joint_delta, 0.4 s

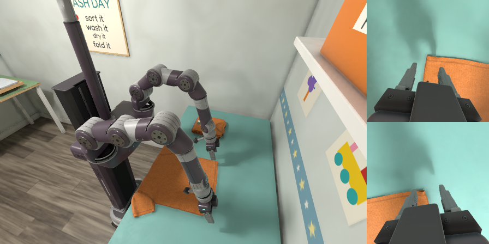R joints -2 72 -12 101 -96 4 95, 569 -189 857, 35 -6 -94, 2 -100 7, 57. L joints -4 48 30 84 -26 4 33, 518 164 850, 26 1 -97, 5 -100 0, 56. Torso joints 784. Base. Camera 552 -551 1662, -24 74 -63, 95 31 0

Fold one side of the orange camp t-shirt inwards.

R498535495423953611048500 L500500500500500500500500 B500500500
